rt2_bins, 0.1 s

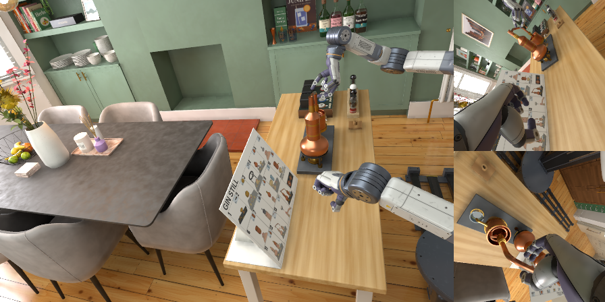R 647 -207 291, 77 25 -59, -64 41 -66, 28, tips 15 25 124, 24 68 126, 6 68 125, -10 40 64, -21 39 59. L 583 326 211, 34 -1 -94, -39 91 -15, 16, tips 17 -25 106, 17 -68 107, 6 -43 74, -10 -40 66, -21 -39 60. Base. Camera 542 976 899, 36 -74 -58, -93 -29 -21

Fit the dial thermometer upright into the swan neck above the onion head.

0 120 126 134 128 128 128 181 128 128 128 128 128 128 128 128 128 128 128 128 128 128 128 128 128 128 128 128 128 212 128 128 128 128 128 128 128 128 128 128 128 128 128 128 128 128 128 128
